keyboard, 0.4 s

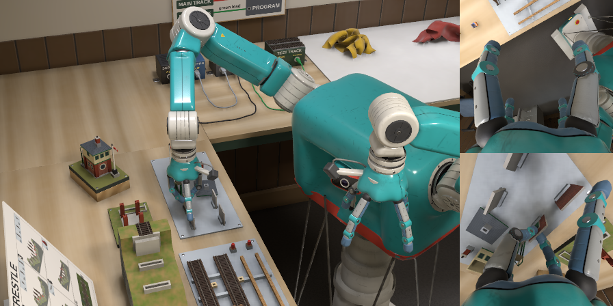R -103 1074 1403, 0 100 0, -98 0 -18, 0, tips 0 -6 124, 92 0 112, 0 7 124, -92 0 112. L 263 786 954, 0 100 0, -60 0 80, 126, tips 0 73 123, 73 0 123, 0 -73 123, -73 0 123. Base. Camera 1919, 0 56 83, 100 -1 0

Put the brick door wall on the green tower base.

R> r9 s1 thumb 0 7 -4 index -8 0 7 middle 0 -9 -6 ring 8 0 7
